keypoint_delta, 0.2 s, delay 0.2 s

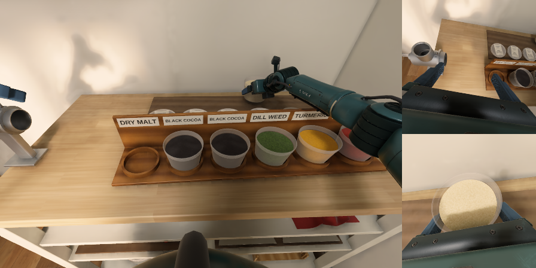R 239 358 690, -13 61 78, 99 0 17, 101. L -395 156 291, 8 71 70, 99 0 -10, 110. Base. Head -2 41. Camera 1247, 0 66 75, 100 0 0

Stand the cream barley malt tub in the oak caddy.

R475418476510499503488499499 L500500499 B500500500
